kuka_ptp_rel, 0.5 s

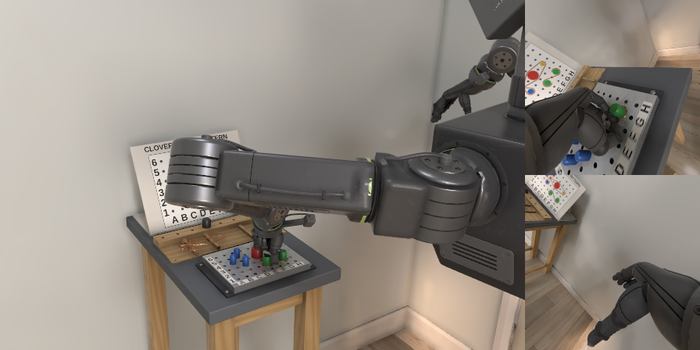R joints -61 78 87 126 85 -80 24, 387 -416 1033, 0 0 -100, 100 0 0, 81, tips 13 -10 103, 18 89 104, 3 90 105, -11 90 102, -24 88 86. L joints 98 45 -124 115 56 -35 49, 472 112 800, -7 2 -100, -76 64 6, 0, tips 15 -32 90, 16 -46 92, 6 -38 53, -9 -36 47, -19 -35 42. Torso joints 647. Base. Camera -249 802 1378, 69 -63 -35, -67 -74 1

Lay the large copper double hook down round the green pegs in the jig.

R: PTP_REL {A1 0.02, A2 -0.07, A3 0.02, A4 0.04, A5 0.02, A6 -0.02, A7 -0.03}
L: PTP_REL {A1 3.89, A2 0.16, A3 0.62, A4 -1.02, A5 7.11, A6 -0.71, A7 -3.01}
L: SET_index({index_x 0.0, index_y -1.0, index_z 0.0})
L: SET_middle({middle_x 0.0, middle_y 0.5, middle_z 3.1})
L: SET_ring({ring_x 0.1, ring_y 0.7, ring_z 2.6})
L: SET_little({little_x -0.3, little_y 0.5, little_z 1.9})
